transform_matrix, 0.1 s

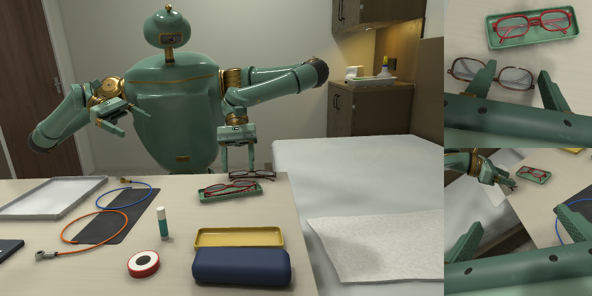R 456 -79 164, 34 83 -44, 88 -44 -16, 110. L 545 219 38, 60 -5 -80, -17 -98 -6, 62. Camera 1278 195 318, -96 -2 -29, 0 100 -8
right matrix: 0.329 0.882 0.338 0.456 0.330 -0.442 0.834 -0.079 0.885 -0.163 -0.437 0.164; gripper: 0.110
left matrix: 0.784 -0.171 0.597 0.545 -0.173 -0.983 -0.054 0.219 0.596 -0.061 -0.800 0.038; gripper: 0.062

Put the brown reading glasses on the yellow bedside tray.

right matrix: 0.329 0.882 0.338 0.457 0.330 -0.442 0.834 -0.080 0.885 -0.163 -0.437 0.164
left matrix: 0.784 -0.169 0.597 0.545 -0.172 -0.984 -0.053 0.219 0.596 -0.061 -0.801 0.030
